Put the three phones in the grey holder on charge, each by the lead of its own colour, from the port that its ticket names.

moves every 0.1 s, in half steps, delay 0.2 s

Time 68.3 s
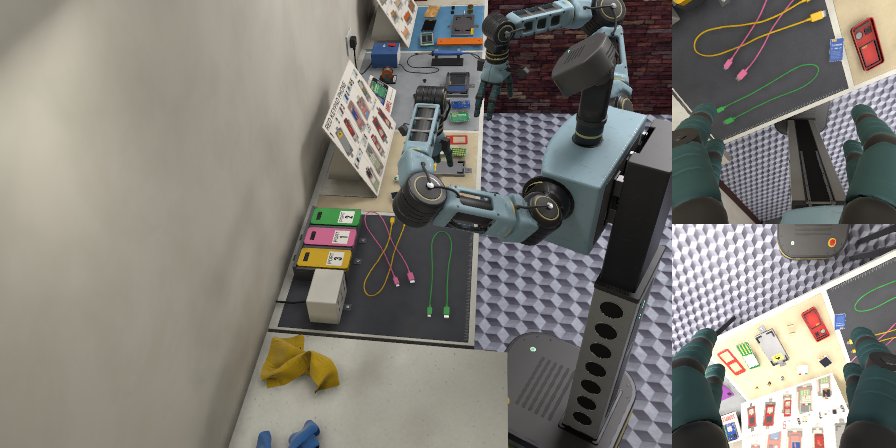C542 R583749644500600500442500418112t519434631i519566631m481566631r481434631e656703666 L534760582500600500558500581112t519566631i519434631m481434631r481566631e521719508

hold
hold
hold
hold
R516500510 L489508512500492500500t500495500i500505500m500505500r500495500
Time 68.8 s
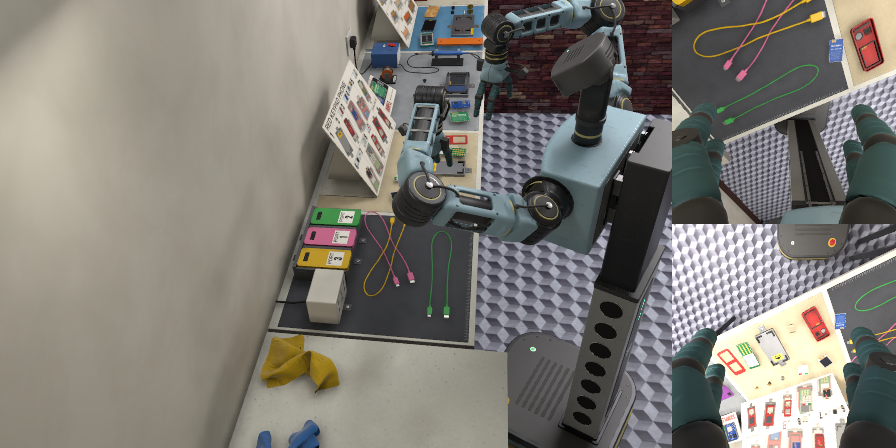C542 R583750644500600500442500418112t519434631i519566631m481566631r481434631e656703666 L534760582500600500558500581112t519566631i519434631m481434631r481566631e521719508

R537500520 L478516526500484500500t500488500i500512500m500512500r500488500
R564500538 L468528538500468500500t500488500i500512500m500512500r500488500
R586500550 L462536543500454500500t500489500i500511500m500511500r500489500
R605500563e593574525 L462544545500438500500t500489500i500511500m500511500r500489500
R618500572e599594525 L460550545500428498500t500489496i500511498m500511498r500489498
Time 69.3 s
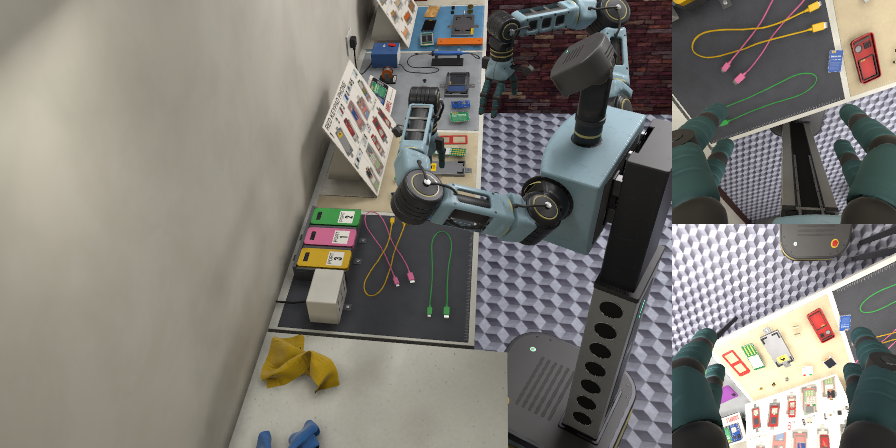C542 R588750648500600500442500418112t519434631i519566631m481566631r481434631e660705667 L530763586500600500550500587093t519554631i519445631m481445631r481555631e521719510

R616500569 L463554541500422498500t500489490i500511493m500511493r500489493
R607500563 L465558540500420498500t500484482i500513486m500513486r500487486
R587500551 L466558536500420500500t500486484i500516483m500516483r500484483
R566500538 L466560534500420500500t500489488i500513485m500513485r500487485
R542500523 L467560532502420500500t500491493i500510489m500510489r500490489
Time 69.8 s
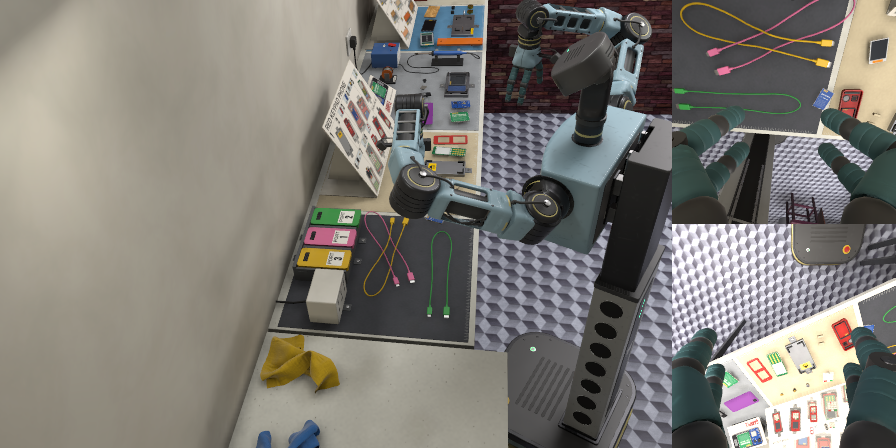C542 R609749661499600499442499418112t519434631i519566631m481566631r481434631e679721671 L523773595502600499504501600055t519534618i519462623m481462623r481538623e519721518

L469560532502420498500t500492497i500508494m500508494r500492494e498516530
L469562530502420498500t500497499i500508497m500508497r500492497e500514531
L472564529502420498500t500496500i500503499m500503499r500497499
L472566529502420500500t500498500i500504499m500504499r500496499
L473568529502420500500t500497499i500504498m500504498r500496498
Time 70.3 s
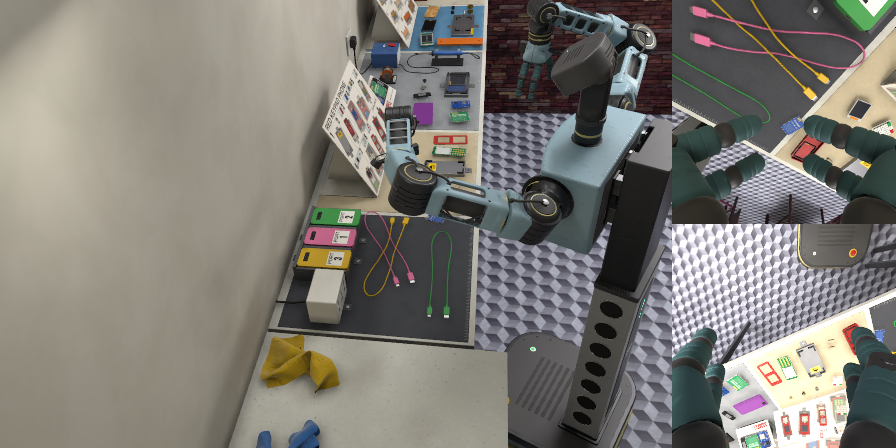C542 R616750665500600500442500418112t519434631i519566631m481566631r481434631e684730672 L516785602503600501452501588028t519522609i519478610m481478610r481522610e519725524

L472572529502420500500t500500499i500501499m500501499r500499499
L471578531502420500500t500499500i500501500m500501500r500499500
L471588531504420501500t500500501
L471596533504422501500
L472606529504434501500
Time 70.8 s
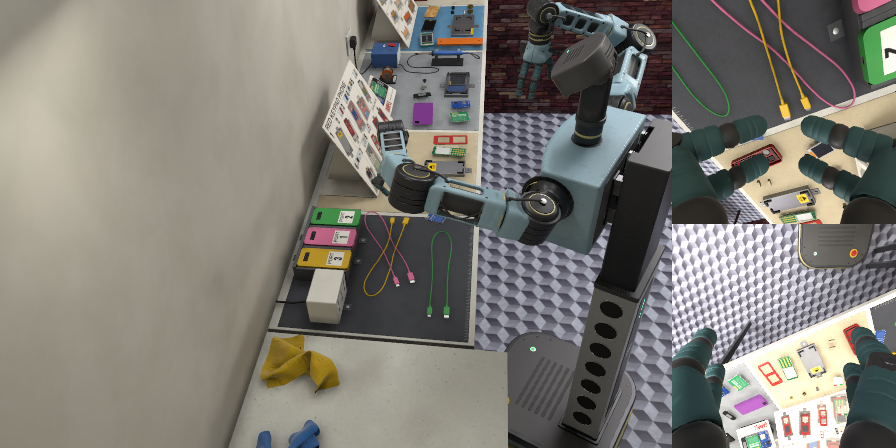C542 R616750665500600500442500418112t519434631i519566631m481566631r481434631e684730672 L511799608503600503414501551023t519519609i519480609m481480609r481520609e519729530

L474608525502450500500
L482596517502470500500
L490576510
L495548505
L500526500
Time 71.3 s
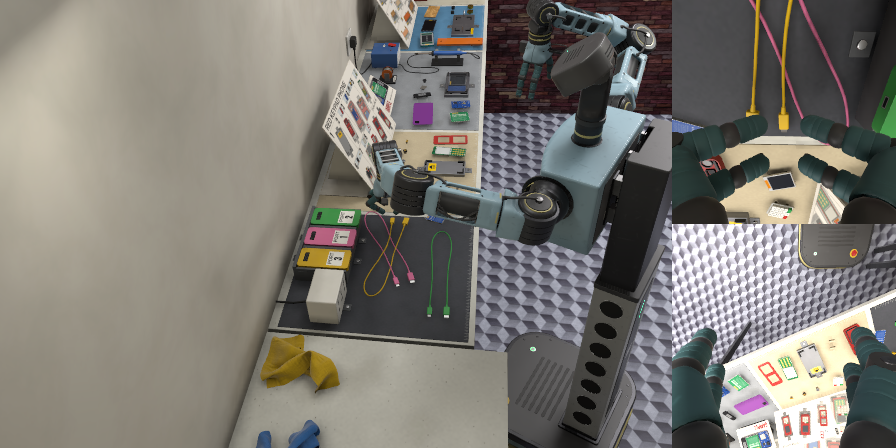C542 R616750665500600500442500418112t519434631i519566631m481566631r481434631e684730672 L506818613501600504401501516023t519519610i519481609m481481609r481520609e519739539

hold
hold
hold
hold
hold
hold
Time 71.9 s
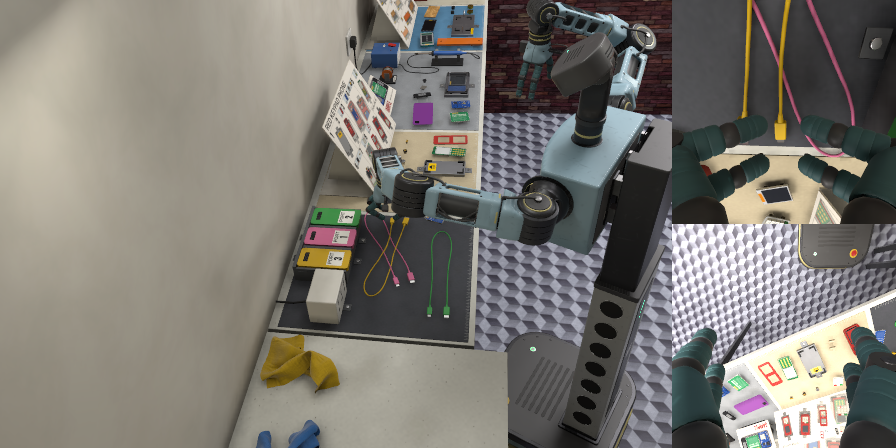C542 R616750665500600500442500418112t519434631i519566631m481566631r481434631e684730672 L505823614501600505401500515023t519519610i519481609m481481609r481520609e519742540

R501498494 L501498496
hold
hold
L501498496
hold
R501498496
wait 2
L501506496485500503500t500498499i500502499m500502499r500498499
L503514495471500504500t500496498i500505498m500505498r500495498
L505526495458500508500t500498499i500502499m500502499r500498499
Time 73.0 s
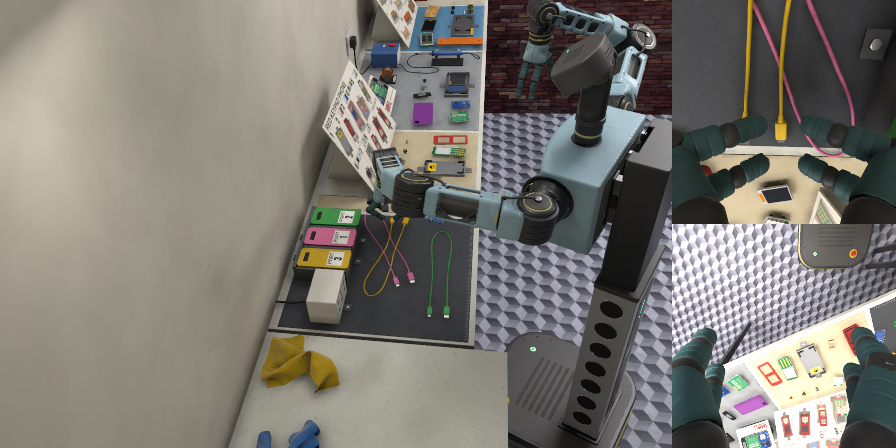C542 R616750665500600500442500418112t519434631i519566631m481566631r481434631e684730672 L505823614501600505401500515023t519519610i519481609m481481609r481520609e519742540

L507534497454500507500t500500501i500500501m500500501r500500501
L507538497464500507500t500502501
L507540497
L505534495
L501528496
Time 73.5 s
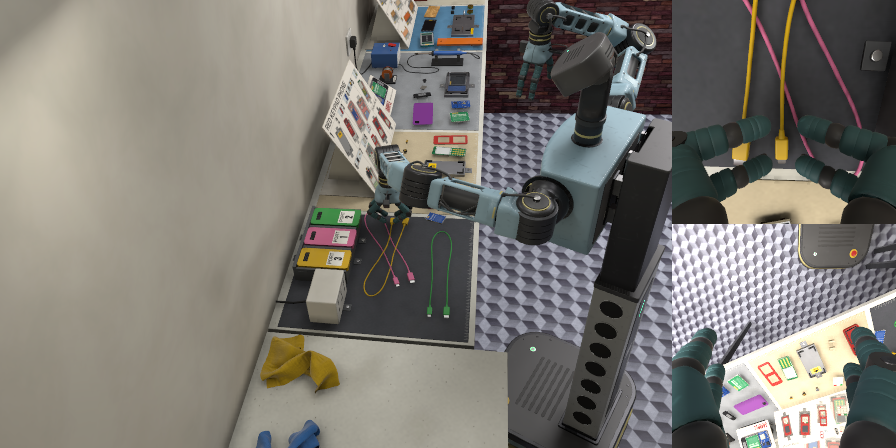C542 R616750665500600500442500418112t519434631i519566631m481566631r481434631e684730672 L506828613498598482401500515019t519517609i519483609m481483609r481517609e526747553

L501518496
hold
hold
hold
hold
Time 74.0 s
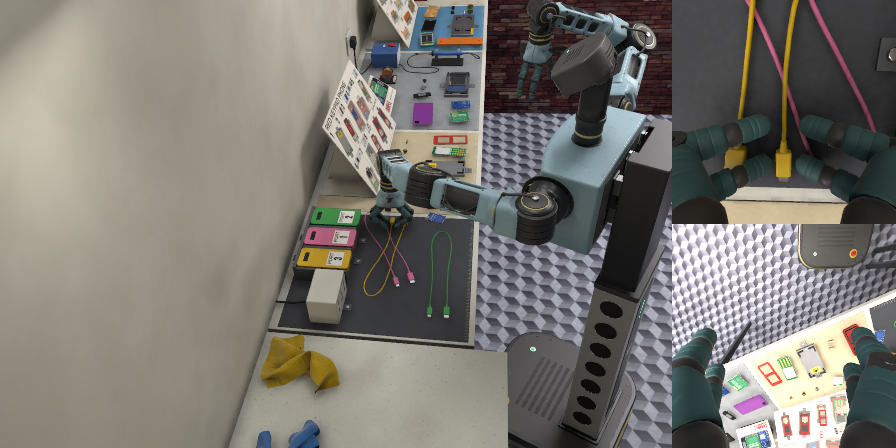C542 R616749665500600500442500418112t519434631i519566631m481566631r481434631e684729672 L506832613497597478401500515020t519518609i519482609m481482609r481518609e528750556

L500504498t500495500i500505500m500504501r500495501
L500506498
Lt500495500i500505500m500504501
Lt500495500i500505500m500504501r500496501
Lt500495500i500505500m500504501r500496501
Lt500495500i500505500m500499501r500501501
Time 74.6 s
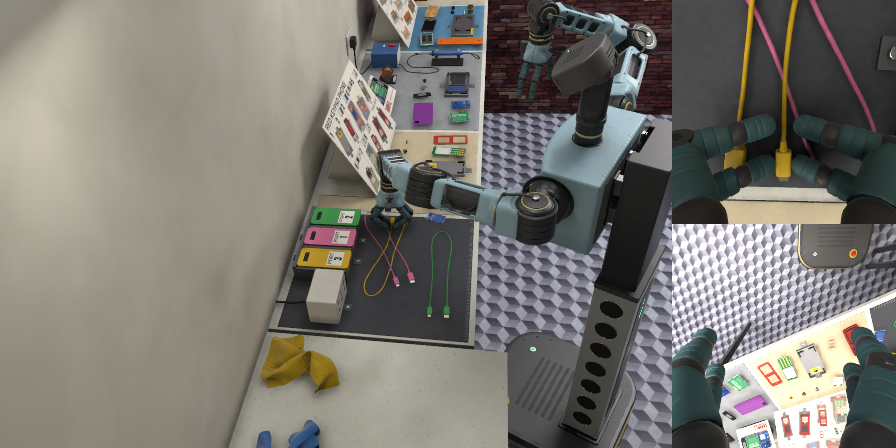C542 R616750665500600500442500418112t519434631i519566631m481566631r481434631e684729672 L506833613496598478401500515011t519514609i519487609m481486608r481514608e528750556

Lt500495500i500505500r500501500
Lt500495500i500505500
L503504496t500496496i500506495m500507496r500493496
L504496501498498500500t500492491i500514486m500516488r500484488
L507490506498496500500t500494493i500511489m500514491r500487491
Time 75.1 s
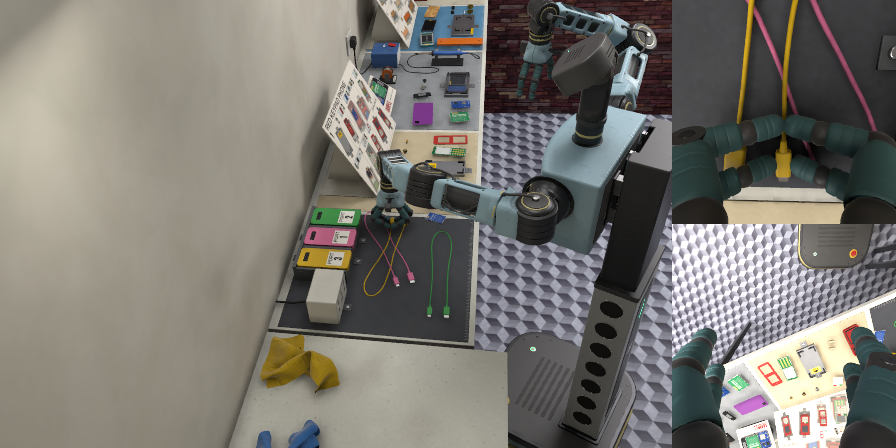C542 R616750665500600500442500418112t519434631i519566631m481566631r481434631e684729672 L506833613496598478401500515000t519507610i519493610m481487608r481513608e528750556

L512488513500494500500t500498498i500505495m500508496r500492496
L517492518500492500500t500502500i500499499m500501500r500498500
L517496518t500503501i500497501m500499501r500500501
L515498515500494500500t500503501i500497501
Lt500504501i500496501m500498501r500503501
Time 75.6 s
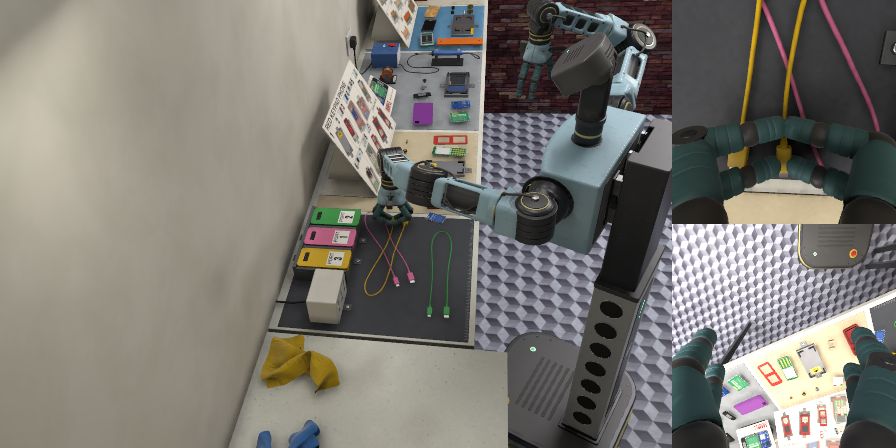C542 R616750665500600500442500418112t519434631i519566631m481566631r481434631e684730672 L507832615497597478401500512000t519506607i519494607m481490607r481510607e529750558

L505500503t500508501i500492501m500495501r500506501
L502500500t500510501i500489501m500493501r500508501
Lm500494501
Lm500496501r500504501
L501498496502500500500
